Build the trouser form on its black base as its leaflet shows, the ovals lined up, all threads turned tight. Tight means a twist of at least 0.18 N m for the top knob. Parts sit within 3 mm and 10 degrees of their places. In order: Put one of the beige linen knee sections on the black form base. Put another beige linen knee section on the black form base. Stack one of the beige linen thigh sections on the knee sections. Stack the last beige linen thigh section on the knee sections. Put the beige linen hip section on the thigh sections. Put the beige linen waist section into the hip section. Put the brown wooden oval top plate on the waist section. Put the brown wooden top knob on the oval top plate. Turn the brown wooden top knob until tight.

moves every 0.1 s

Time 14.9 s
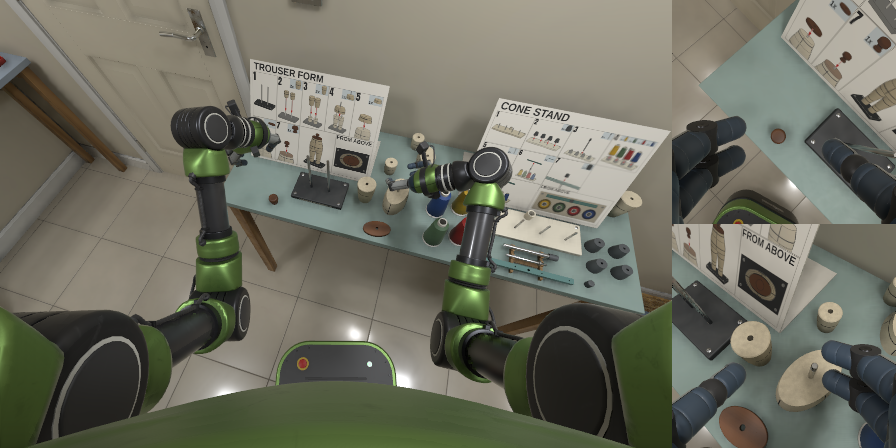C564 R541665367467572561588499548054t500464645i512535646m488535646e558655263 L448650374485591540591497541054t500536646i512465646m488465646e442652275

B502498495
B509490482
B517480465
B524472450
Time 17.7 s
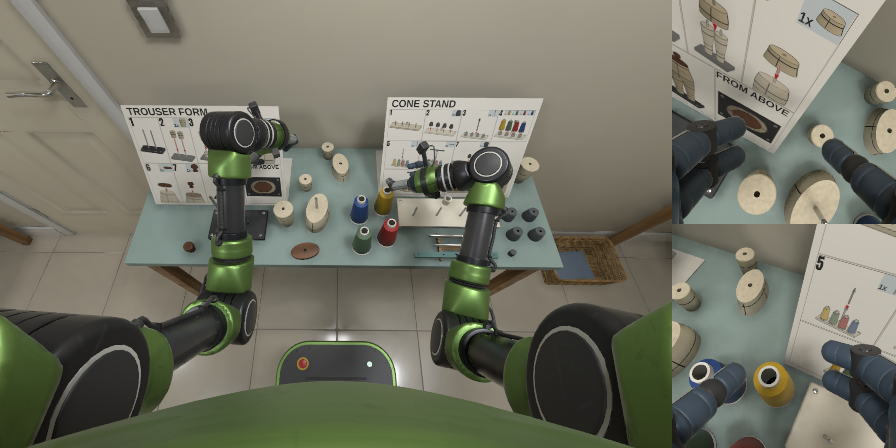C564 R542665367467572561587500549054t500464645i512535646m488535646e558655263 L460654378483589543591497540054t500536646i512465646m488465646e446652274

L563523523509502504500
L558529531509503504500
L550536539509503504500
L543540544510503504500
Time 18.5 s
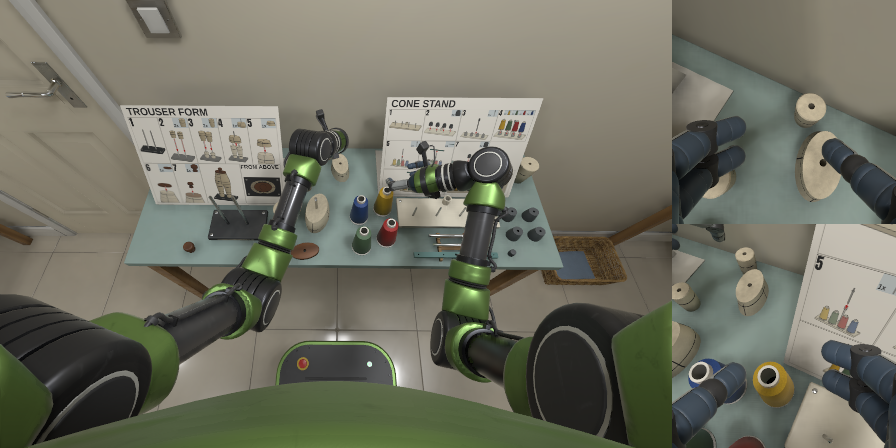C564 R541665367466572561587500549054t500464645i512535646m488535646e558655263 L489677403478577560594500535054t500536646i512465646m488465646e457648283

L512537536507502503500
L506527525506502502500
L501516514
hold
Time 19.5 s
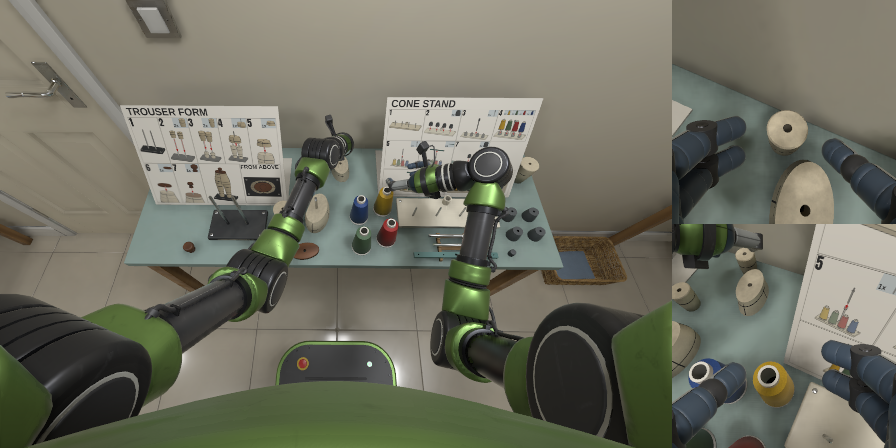C564 R541665367466572561587500549054t500464645i512535646m488535646e558655263 L492688414477572566594500533054t500536646i512465646m488465646e459644289

L500506503
L500513507
L499520511
L498524513t500498499i500501500m500501500
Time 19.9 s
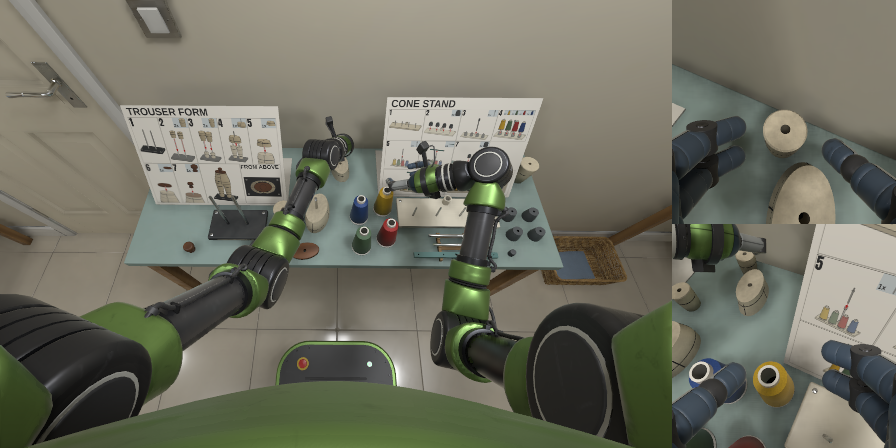C564 R541665367466572561587500549054t500464645i512535646m488535646e558655263 L492691416477572566594500533054t500536646i512465646m488465646e460643292

L497525512t500493499i500505500m500505500
L496523510t500495500
L496519508t500496500i500505500m500505500
L497514506t500496500i500505500m500505500
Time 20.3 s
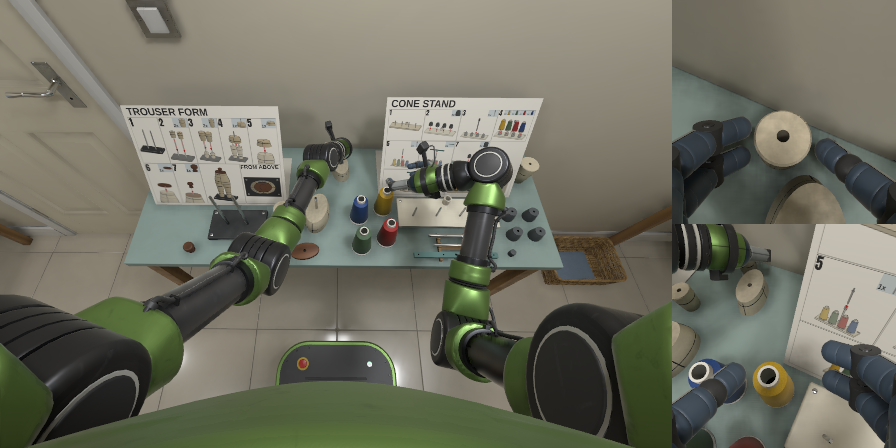C564 R541665367466572561587500549054t500464645i512535646m488535646e558655263 L492699419477572566594500533044t500531645i512469646m488469646e461639297

Lt500496500i500505500m500505500
Lt500496500i500505500m500505500
Lt500496500i500505500m500505500
Lt500501500i500499500m500505500
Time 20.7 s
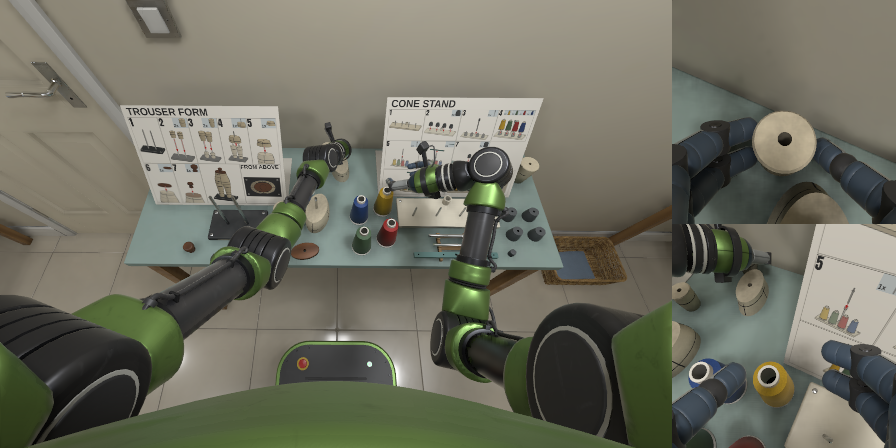C564 R541665367466572561587500549054t500464645i512535646m488535646e558655263 L491701421477572566594500534036t500527645i512474647m488474647e461638299

Lt500496499i500503499m500503499
Lt500491497i500507498m500505498
hold
Li500506499m500505499
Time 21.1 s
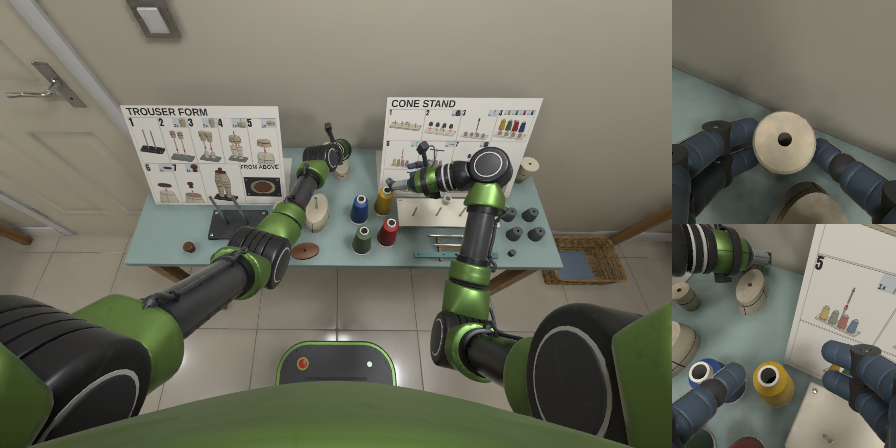C564 R541665367466572561587500549054t500464645i512535646m488535646e558655263 L491701421477572566594500533033t500526644i512475646m488475646e461637299

Lm500506499
Li500506499
Lt500493499
hold
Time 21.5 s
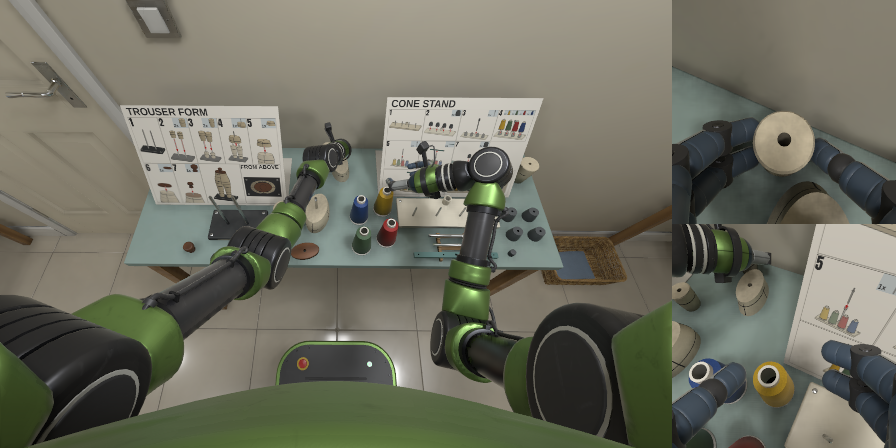C564 R541665367466572561587500549054t500464645i512535646m488535646e558655263 L491701421477572566594500533032t500525644i512475646m488476646e461638299

L499499499
hold
Lt500492498i500507498m500507498
hold
hold
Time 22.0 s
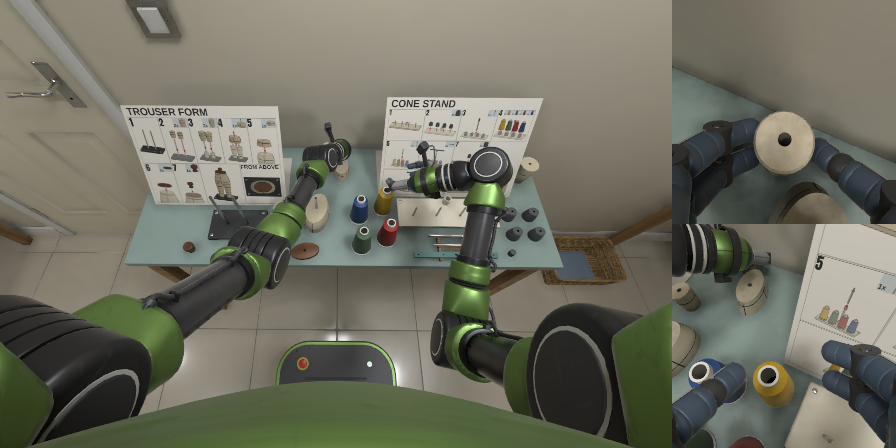C564 R541665367466572561587500549054t500464645i512535646m488535646e558655263 L491701421477572566594500533032t500525645i512476646m488476646e461638299

L499492499
L499483498
L499468494
L498454489500501500500
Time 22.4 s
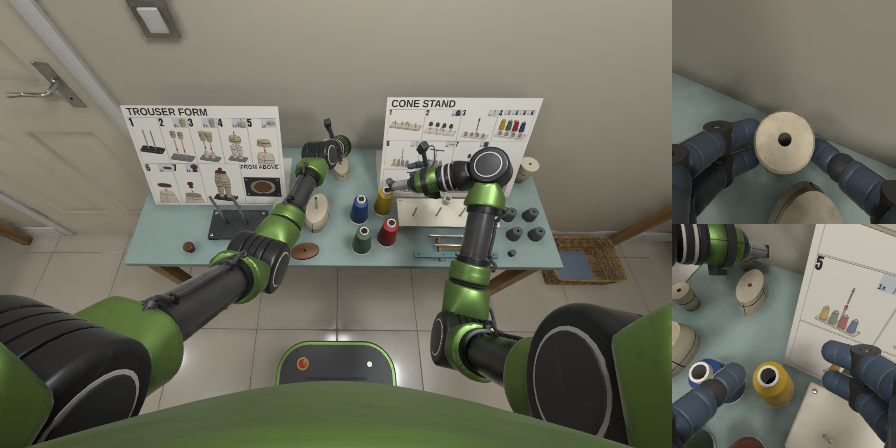C564 R541665367466572561587500549054t500464645i512535646m488535646e558655263 L491696420477572566594500533032t500525645i512476646m488476646e461639297

L495446477500503500500
L492442466500504500500t500491498
L487445456500505501500t500490497i500508498m500508498
L483448450500506501500t500489497i500509498m500509498
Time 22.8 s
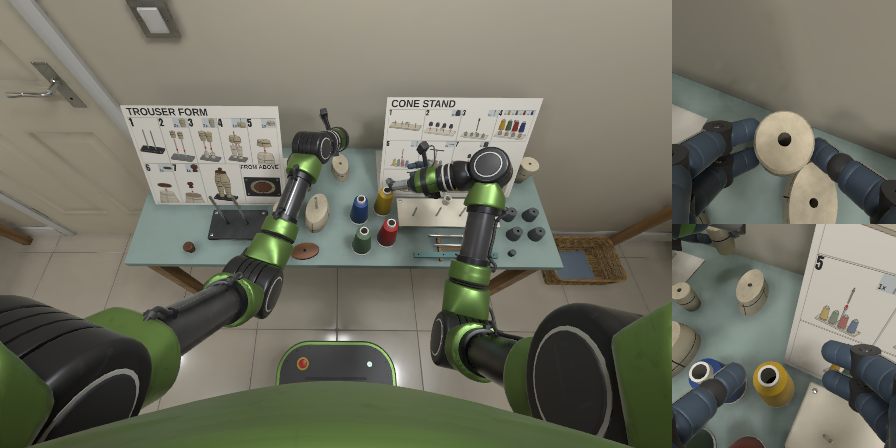C564 R541665367466572561587500549054t500464645i512535646m488535646e558655263 L489678410480572567596500529031t500524645i512476646m488476646e457646287

L477453447500506501500t500488497
L471458446500507500500
L464462447499507500500i500510498
L458465449499507500500
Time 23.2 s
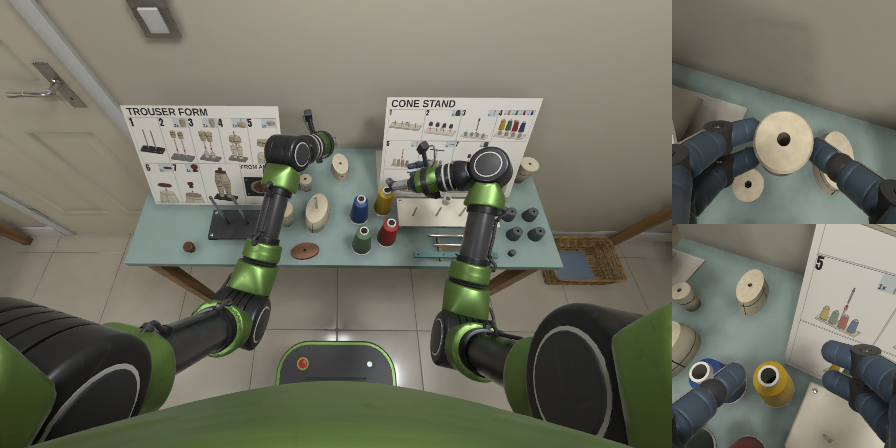C564 R541665367466572561587500549054t500464645i512535646m488535646e558655263 L480665393485572568598500521030t500524645i512476646m488476646e451652274

L451469453500506501500
L445473458500506501500
L440477463500506501500
L436481467500507500500
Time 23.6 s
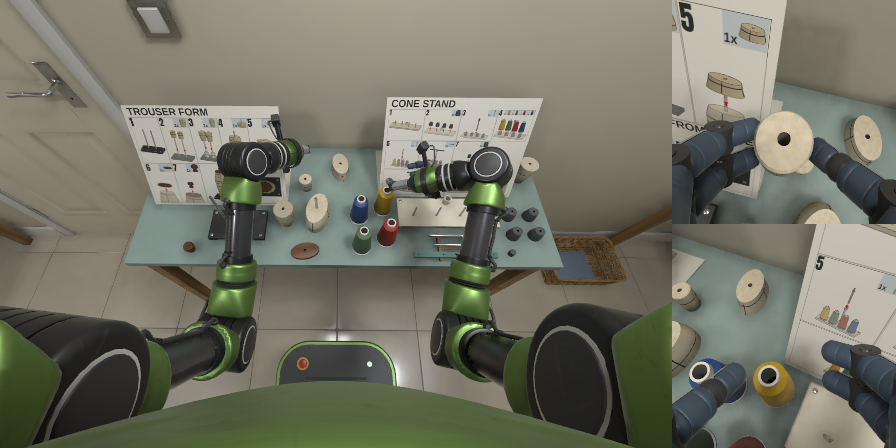C564 R541665367466572561587500549054t500464645i512535646m488535646e558655263 L463656380489572569599500515030t500524645i512476646m488476646e445655264

L434486470500507500500
L432490471500507500500
L432493471500507501500
L433496469499506501500
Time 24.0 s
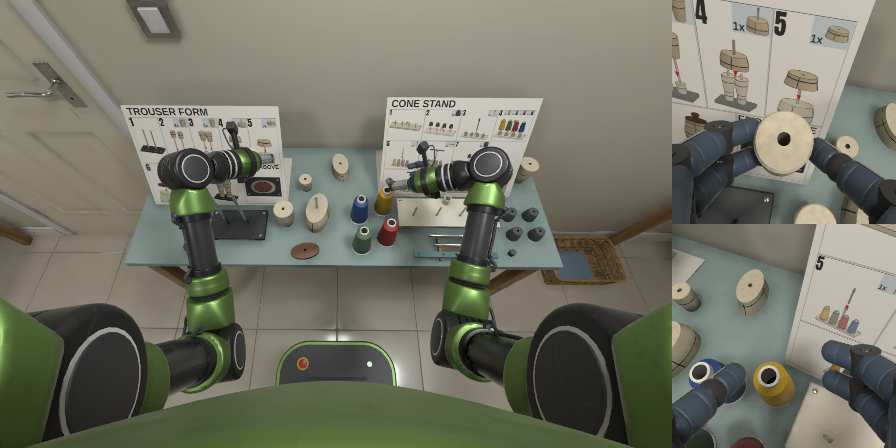C564 R542665367466572561587500549054t500464645i512535646m488535646e558655263 L442653371495572569600500507030t500524645i512476646m488476646e441656258

L437500467500506501500
L444503466500506500500
L457505470
L471506477500503500500
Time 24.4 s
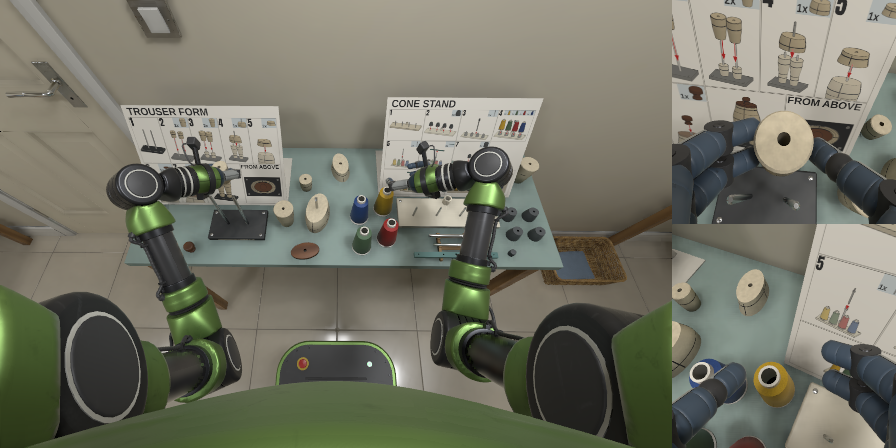C564 R542665367466572561587500549054t500464645i512535646m488535646e558655263 L425654361499572570600500501030t500524645i512476646m488476646e439657254

L484505486
L492503493t500493498i500507498m500507498
hold
hold
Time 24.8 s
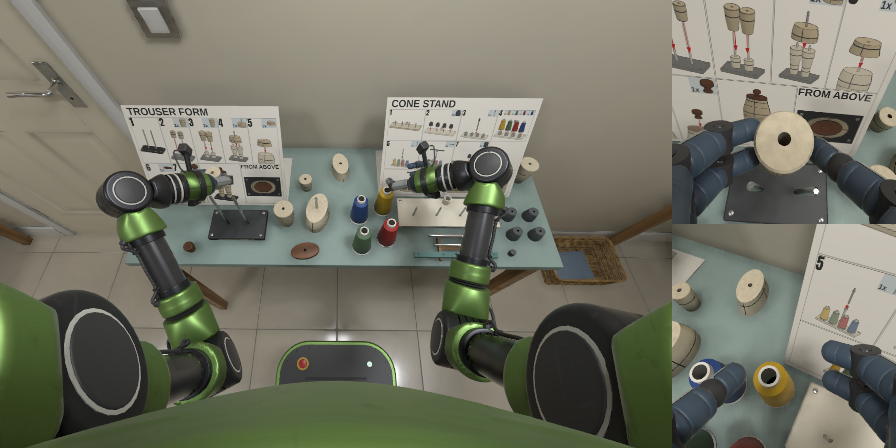C564 R542665367466572561587500549054t500464645i512535646m488535646e558655263 L422655359500572570600501500031t500524645i512476646m488476646e439657253

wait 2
L498500496
L494501492
L488502486
L484504482
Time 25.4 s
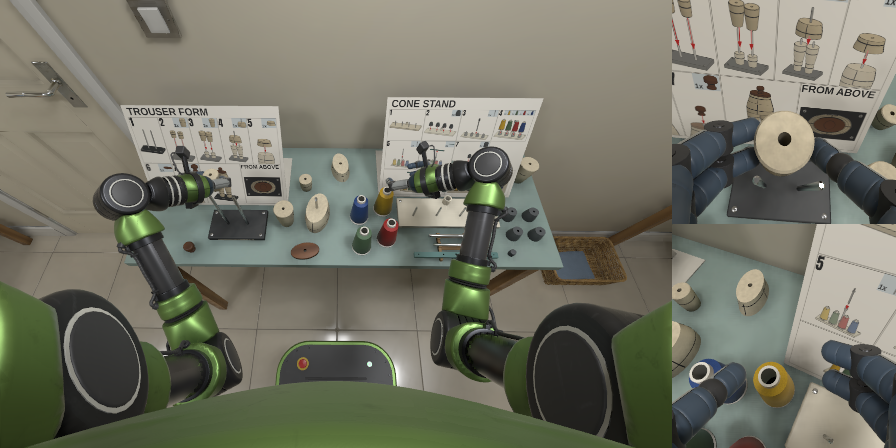C564 R542665367466572561587500549054t500464645i512535646m488535646e558655263 L421656357500572569600501500031t500524645i512476646m488476646e439657251

L485505483
L488508486
L493509491
L497511495
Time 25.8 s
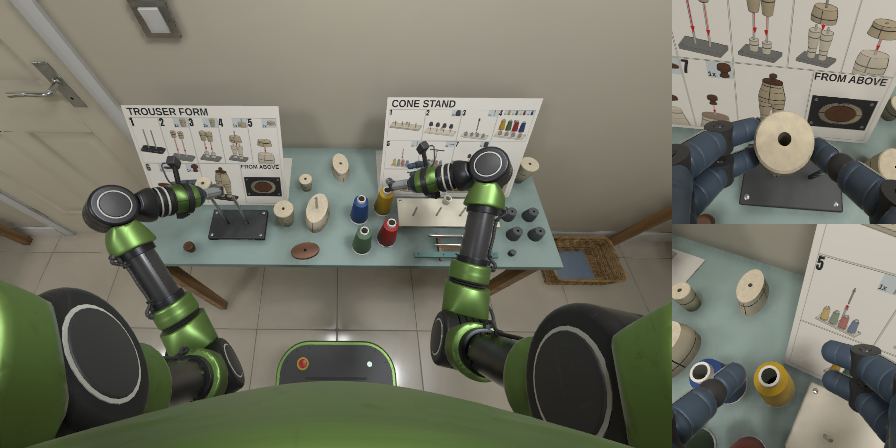C564 R542665367466572561587500549054t500464645i512535646m488535646e558655263 L417658353500572570600501500031t500524645i512476646m488476646e440657249

L499514498
L500519499
L500529499
L500537499
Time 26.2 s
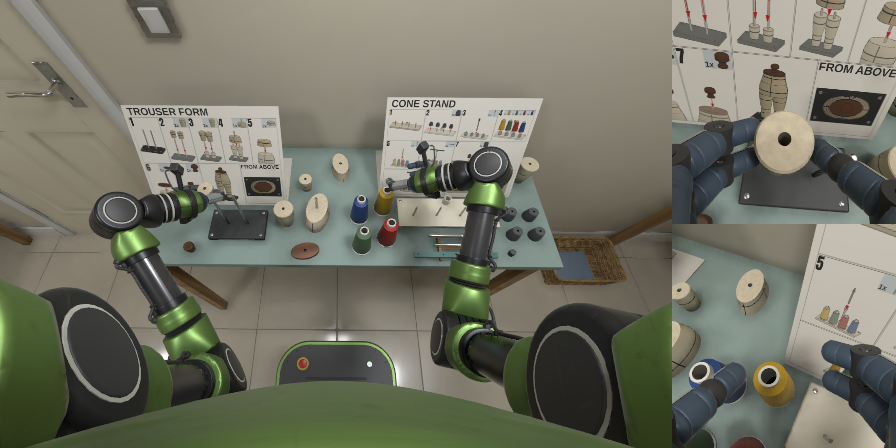C564 R542665367466572561587500549054t500464645i512535646m488535646e558655263 L416664352500572570600501500031t500524645i512476646m488476646e442657246

L500545499
L500550499
L500553498
L500553499
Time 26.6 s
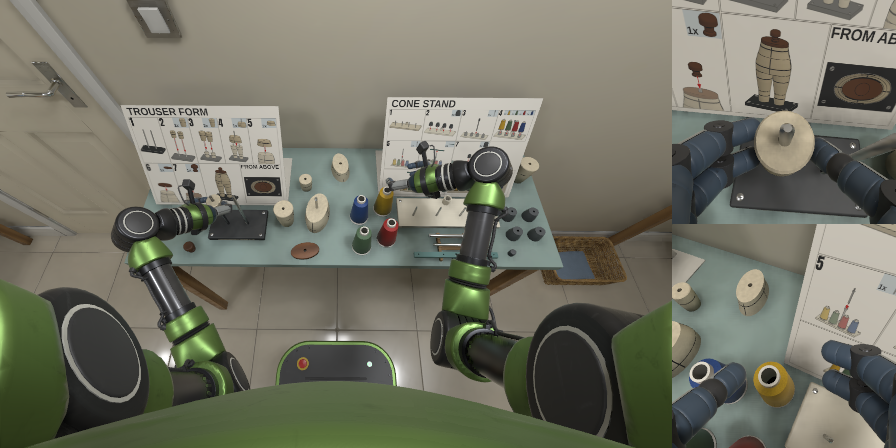C564 R542665367466572561587500549054t500464645i512535646m488535646e558655263 L416679352500572570600501500031t500525645i512476646m488477646e444657243

L500550499m500506498
L501545499
L501535499
L500524499t500494499i500505499m500505499
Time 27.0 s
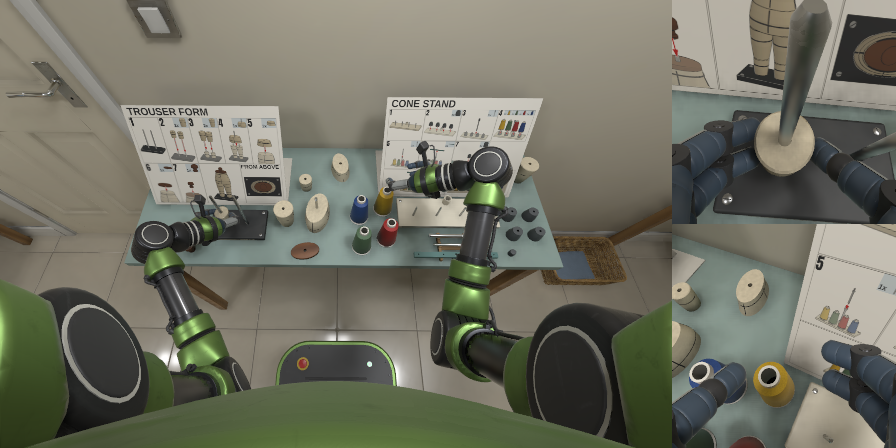C564 R542665367466572561587500549054t500464645i512535646m488535646e558655263 L416694352500572570600501500031t500525645i512476646m488476646e445657241

L500514498t500498500i500502500m500502500
L500506499t500501500i500499500m500499500
Lt500502500i500498500m500498500
Lt500503500i500497500m500497500
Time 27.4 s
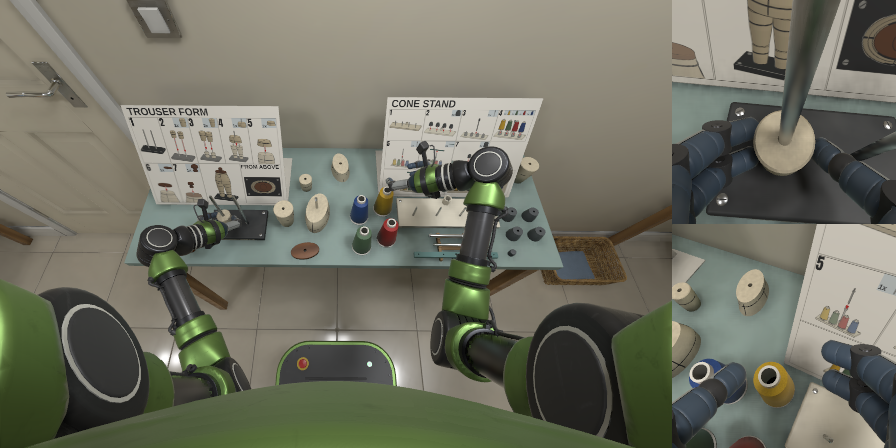C564 R542665368466572561587500549054t500464645i512535646m488535646e558655263 L416698352500572570600501500035t500526645i512474647m488475646e445657241

Lt500504500i500496500m500496500
hold
L500499499501501500500m500497500
Lt500501500
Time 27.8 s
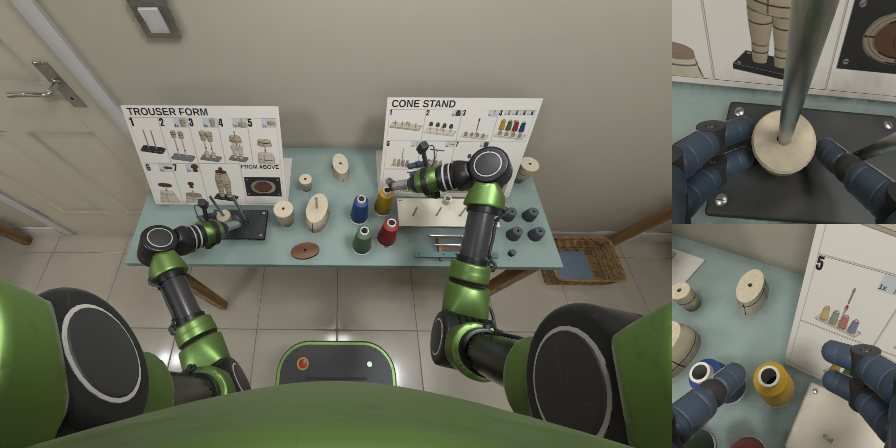C564 R542665367466572561587500549054t500464645i512535646m488535646e558655263 L416698352500572570600501500042t500530645i512471647m488471646e445657241

Lt500501500i500499500
Lm500499500
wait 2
R494501500 L500495495
R487504502500499500500 L500488489t500505500i500496500m500496500
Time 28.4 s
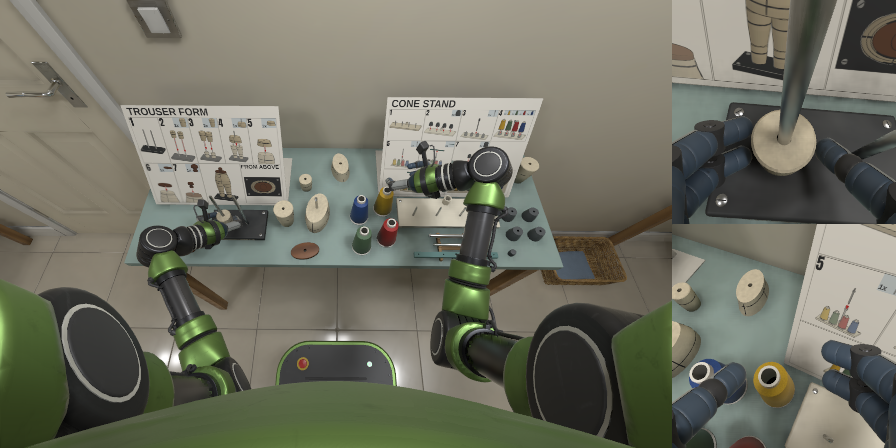C564 R541665368466572561587500549054t500464645i512535646m488535646e558655263 L416697352500571570600501499044t500531645i512470647m488470646e445657241

R473507506500497500500 L499476479499499500500t500513500i500487500m500487500
R459510509500495500500 L498464471498497500500i500488500m500488500
R446510512500492500500 L494451470498495500500
R438511512500491500500 L491441474497494499500
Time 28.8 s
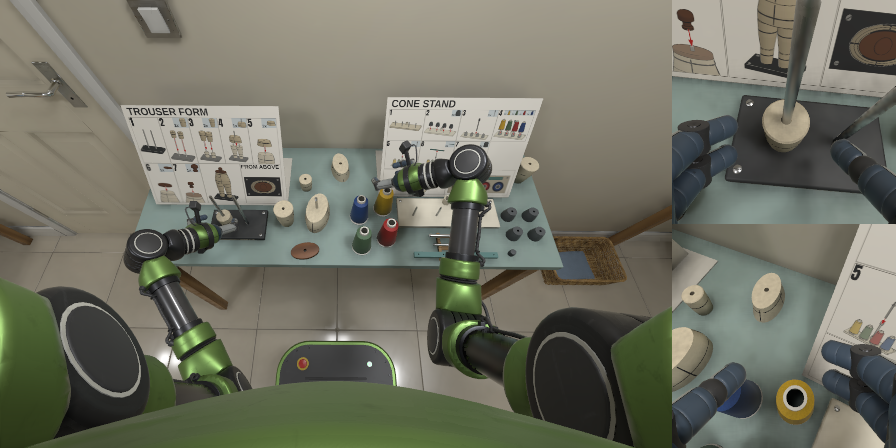C564 R530668370464572559585500553054t500464645i512535646m488535646e556655265 L416688345498572569600501502067t500543645i512459647m488459647e449657236

R434510513500490500500 L484436485496493499500
R432510514500489501500 L479435497496493499500
R432512514500489501500 L472440513496492499500
R433514515500489501500 L468448527496492499500
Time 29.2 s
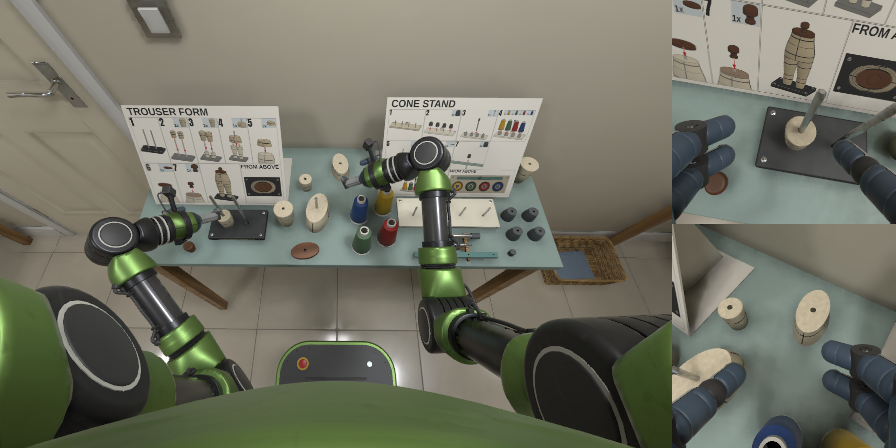C564 R509672375457572554578500562054t500464645i512535646m488535646e552653272 L409668343494575566600500509069t500544645i512458647m488458646e445657242

R434519515500489500500 L466459541495492499500
R437523516500489500500 L467467551495492499500
R445529516501489500500 L470472554496492499500
R454533516501490501500 L474473551497493499500
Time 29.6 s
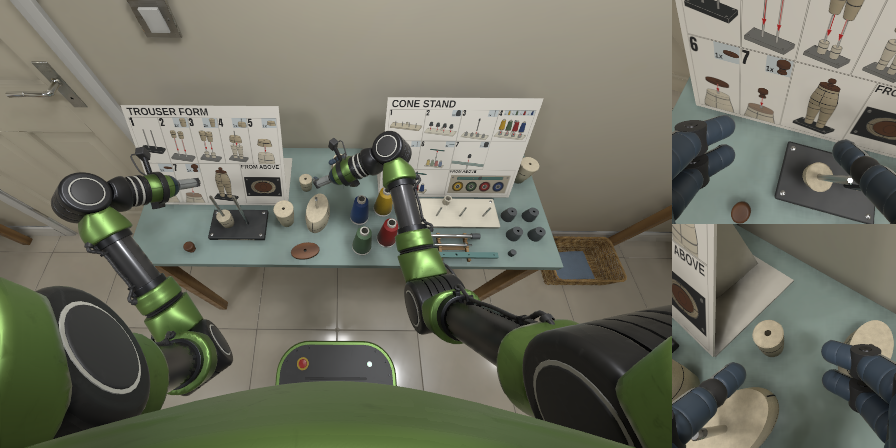C564 R489679380451572549571500571054t500464645i512535646m488535646e546649281 L399657357489579561598499518069t500544645i512457647m488458646e432656259

R468531512500492501500 L480475538498494499500
R481524508 L487479525498496500500
R491514504500497500500 L493486512
L497491505
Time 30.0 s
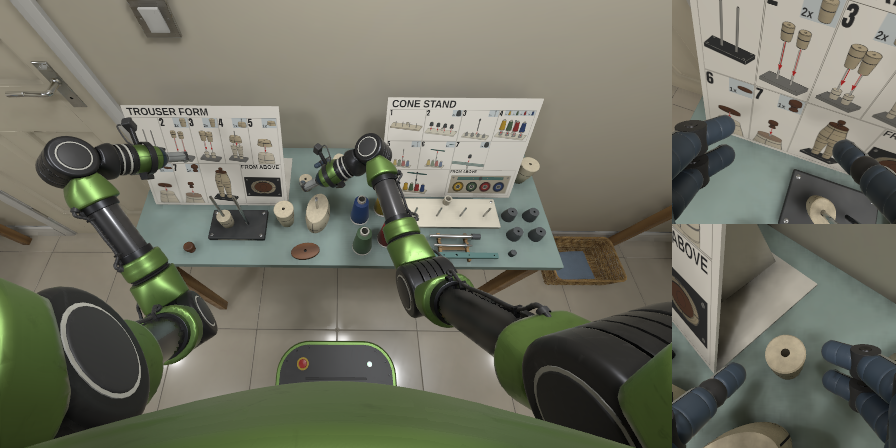C564 R480688383447572545565500576054t500464645i512535646m488535646e543646287 L393650367487581558597499523069t500544645i512457647m488458646e425652270

hold
hold
L501499499
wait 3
R502499499 L502499499
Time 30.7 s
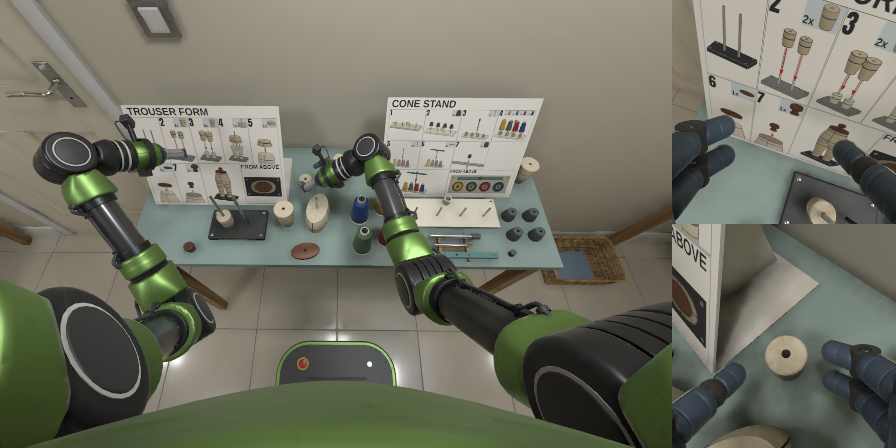C564 R480688384447572545565500576054t500464645i512535646m488535646e542645288 L393649367486580558597499524069t500544645i512457647m488458646e424651271

hold
L502499499
L502499499
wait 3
R499504501
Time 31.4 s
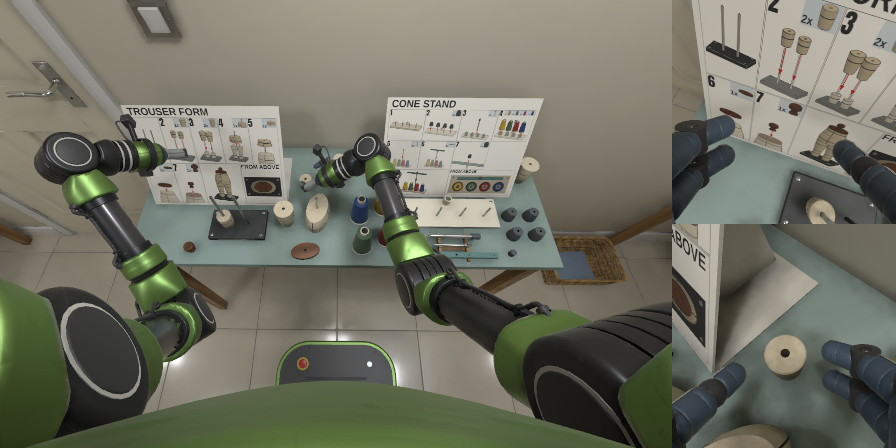C564 R480688384447572545565500576054t500464645i512535646m488535646e542645288 L393649367486580558597499524069t500544645i512457647m488458646e425651271

R497509502
R495516505
R493521506
R492524507t500504500i500497500m500497500
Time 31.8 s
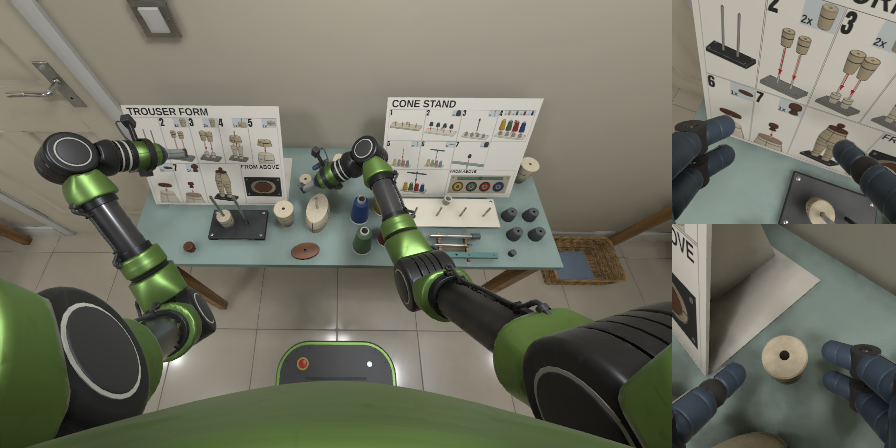C564 R478693385447572545565500576054t500464645i512535646m488535646e541644290 L393649367486580558597499524069t500544645i512457647m488458646e425651271

R492524507t500503500
R493520506t500505500i500495500m500495500
R494516504t500505500i500495500m500495500
R496510502t500505500i500495500m500495500
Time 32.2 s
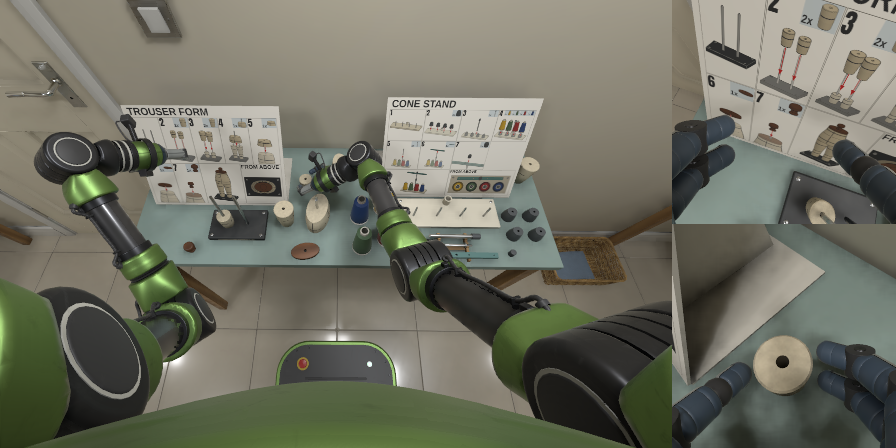C564 R476700387447572545565500576045t500469645i512530646m488530646e540641294 L393649367486580558597499524069t500544645i512457647m488458646e425651271

Rt500505500i500495500m500495500
Rt500505500i500495500m500495500
R501500499t500505500i500496500m500496500
Rt500499500i500501500m500495500
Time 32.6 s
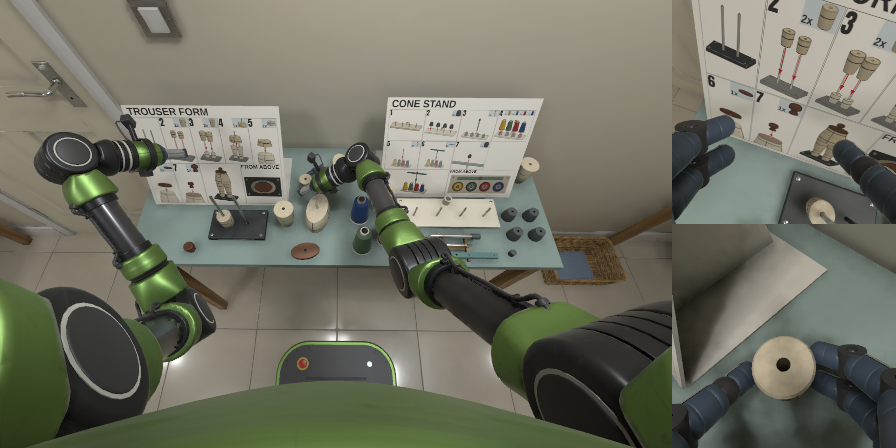C564 R475701388447572545565500576035t500474646i512526647m488525647e539641295 L393649367486580558597499524069t500544645i512457647m488458646e425651271

Rt500504498i500497499m500497499
Rt500510497i500493498m500494498
Rt500515496i500490498m500492498
Rm500491498
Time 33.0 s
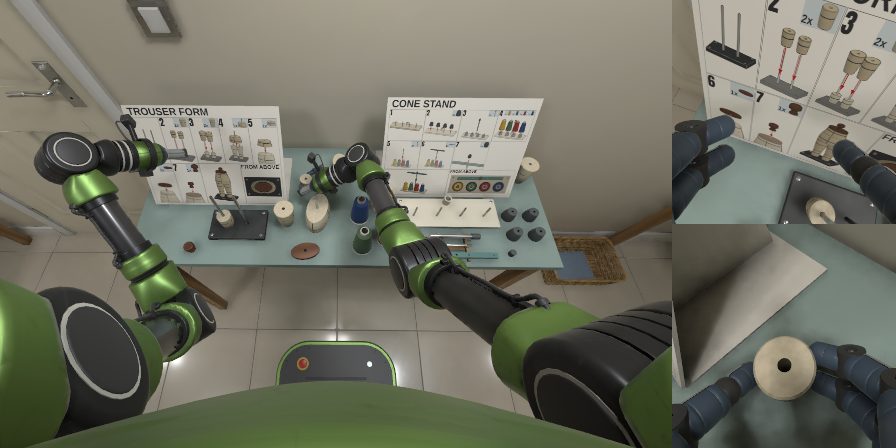C564 R475701388447572545565500576032t500476645i512525646m488525646e539641295 L393649367486580558597499524069t500544645i512457647m488458646e425651271

Ri500490498m500490498
R501498499m500490497
R501492499
R501482498501500501500
R500466494
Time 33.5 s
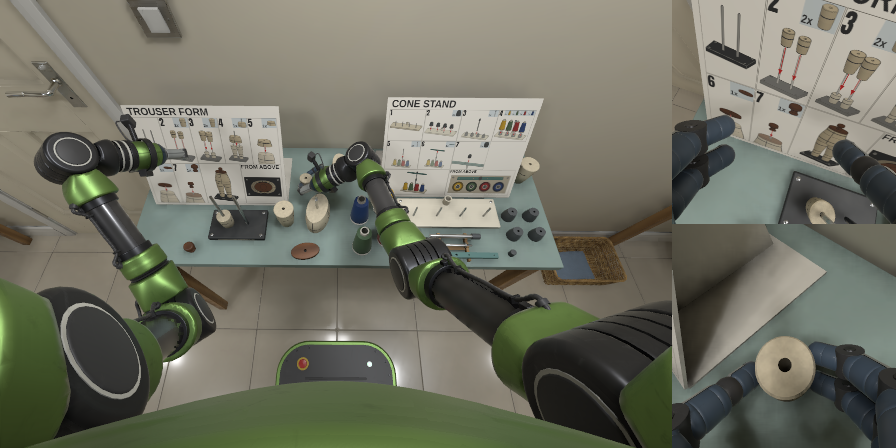C564 R475699388447572545565500576031t500477645i512524646m488524646e539641294 L393649367486580558597499524069t500544645i512457647m488458646e425651271

R499452488
R495440480
R491435472500500500500
R485434467
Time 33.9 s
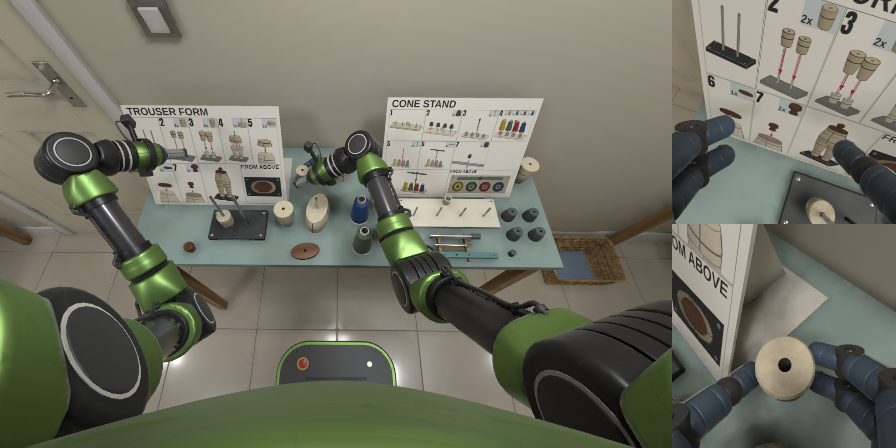C564 R474683383447572545565500576031t500477645i512524646m488524646e540645288 L393649367486580558597499524069t500544645i512457647m488458646e425651271

R480435464
R473439462500500500500
R467442462
R458449463
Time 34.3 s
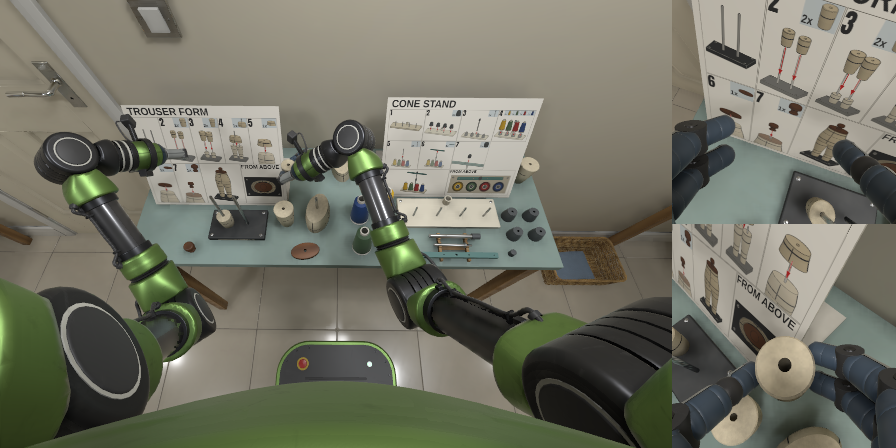C564 R466663372448572546565499576031t500477645i512524646m488524646e538647283 L393649368486580558597499524069t500544645i512457647m488458646e425651271

R451455464
R443465466
R438477467
R438492469
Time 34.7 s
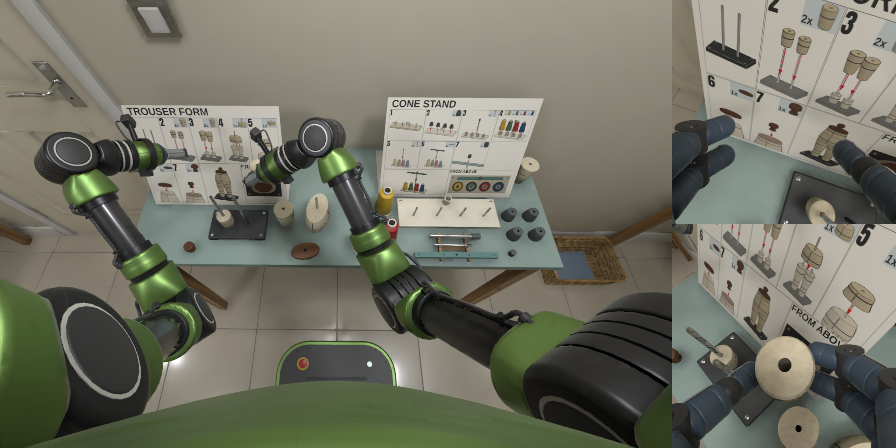C564 R449651361448572546565499576031t500477645i512524646m488524646e531646282 L393649368486580558597499524069t500544645i512457647m488458646e425651271

R443506471
R459514477501500500500
R475517483
R489513490
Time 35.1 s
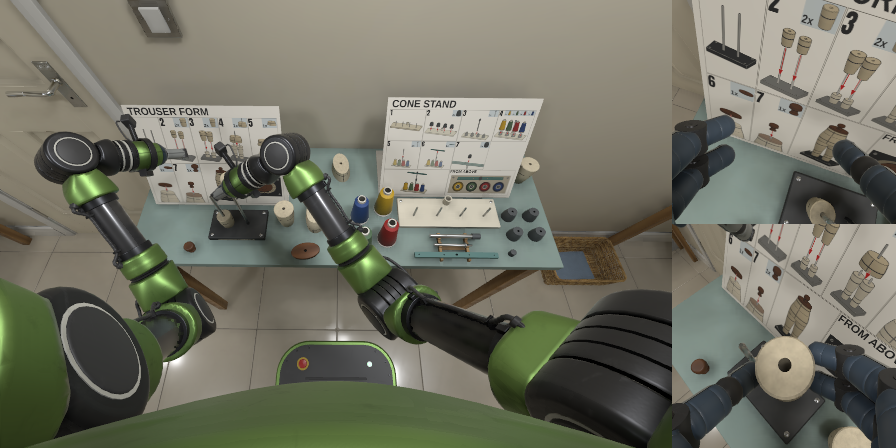C564 R434654354448572546565499576031t500477645i512524646m488524646e525646279 L393649368486580558597499524069t500544645i512457647m488458646e425651271

hold
hold
hold
hold
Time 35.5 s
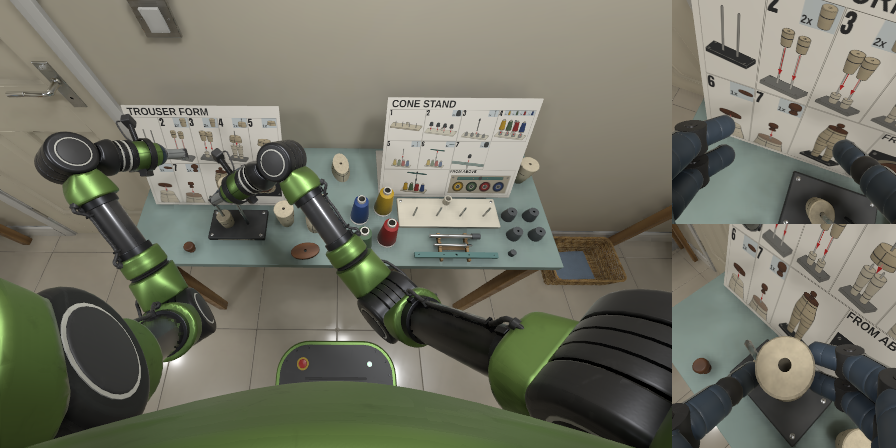C564 R432656353448572546565499576031t500477645i512524646m488524646e525646278 L393649368486580558597499524069t500544645i512457647m488458646e425651271

R501502498500499500500
R501506498500499499500
R501509498
R501511499
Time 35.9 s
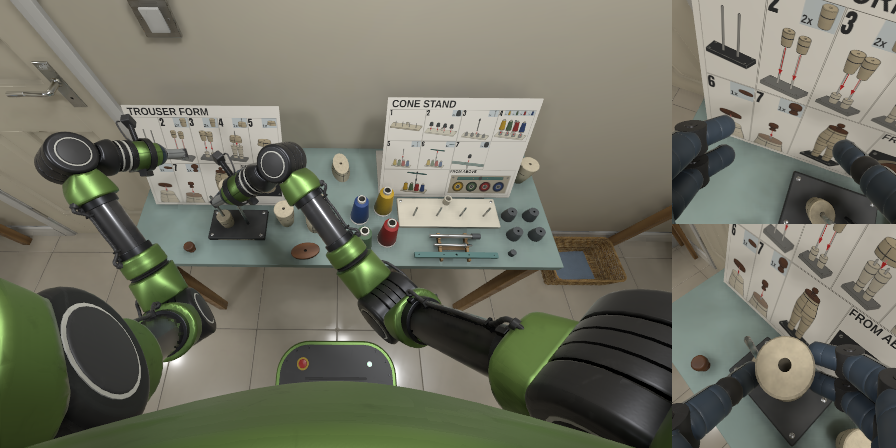C564 R432658352448572546565498576031t500477645i512524646m488524646e525646278 L393649368486580558597499524069t500544645i512457647m488458646e425651271

R501514499
R501519499
R501529499
R501538499
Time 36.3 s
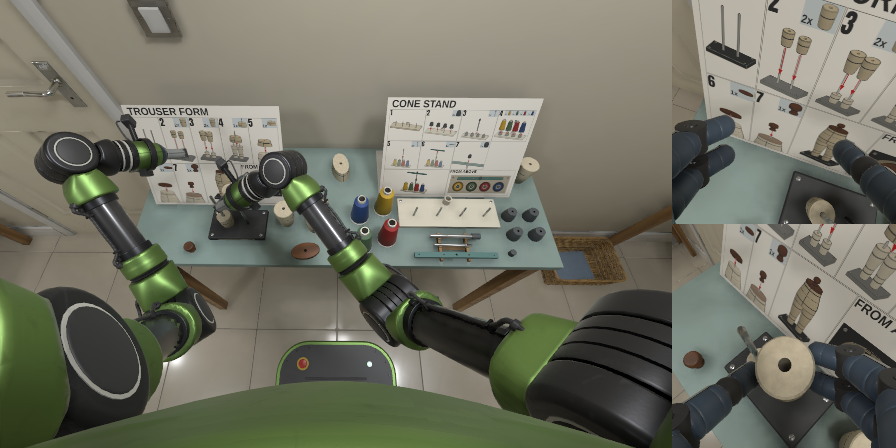C564 R432666352448572546565498576031t500477645i512524646m488524646e526647277 L393649368486580558597499524069t500544645i512457647m488458646e425651271

R501546498
R501549499
R501551499
R502552499
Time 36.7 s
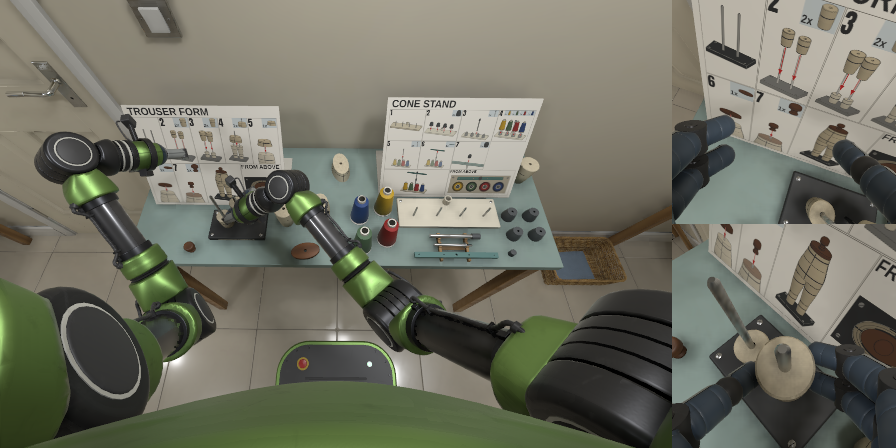C564 R432681352448572546565498576031t500477645i512524646m488524646e528648275 L393649368486580558597499524069t500544645i512457647m488458646e425651271

R502549499t500510497i500490497
R502544499
R501534499
R501524499t500508498i500493498m500493498
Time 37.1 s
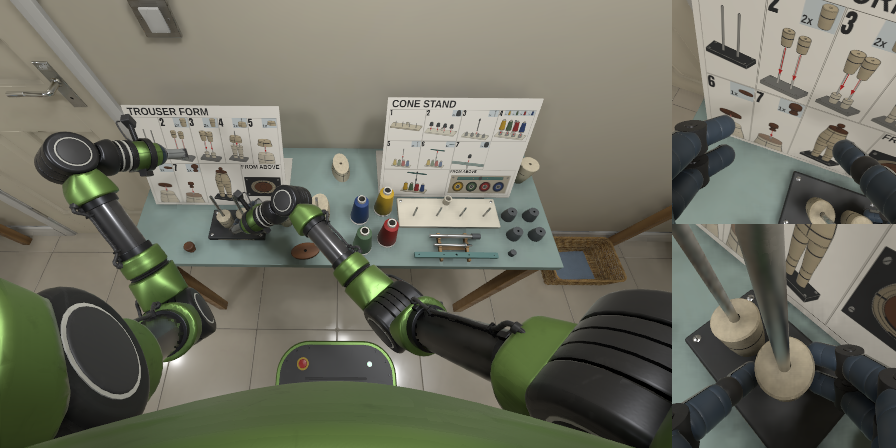C564 R432695352448572546565498576031t500476645i512524646m488523646e528649274 L393649368486580558597499524069t500544645i512457647m488458646e425651271

Rt500503499i500498499m500498499
Rt500499500i500501500m500501500
R501501499t500498500i500502500m500502500
Rt500497500i500503500m500503500
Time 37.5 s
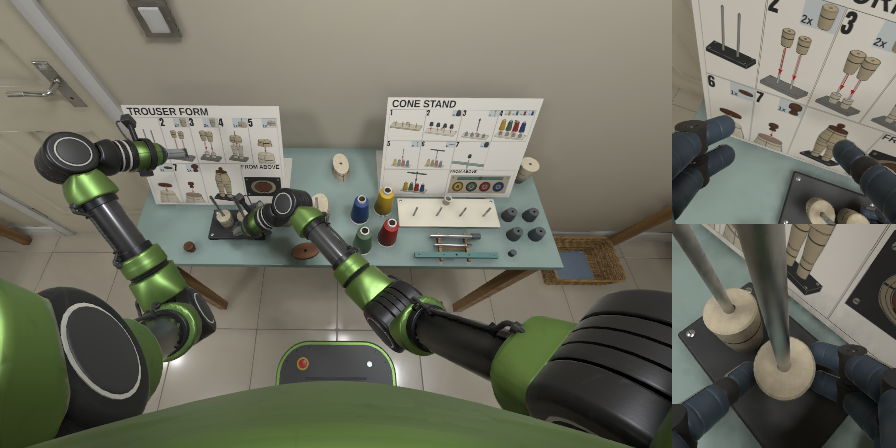C564 R432697352448572546565498576035t500474645i512526646m488526646e528648274 L393649368486580558597499524069t500544645i512457647m488458646e425651271

Rt500496500i500504500m500504500
Rt500495500i500504500m500504500
Ri500502500
hold
hold
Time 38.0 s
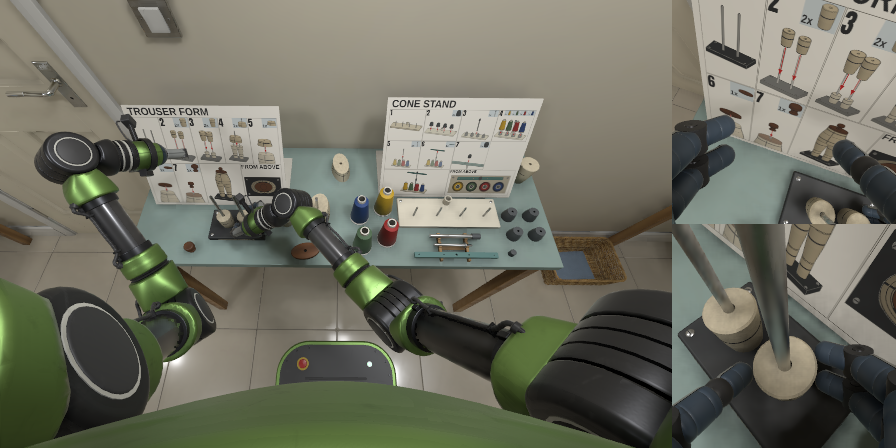C564 R432697352448572546565498576044t500469645i512530646m488530646e528648274 L393649368486580558597499524069t500544645i512457647m488458646e425651271

hold
R504495496
R508489493t500495500i500505500m500505500
R513481491t500487500i500513500m500513500
R518473492499500500500
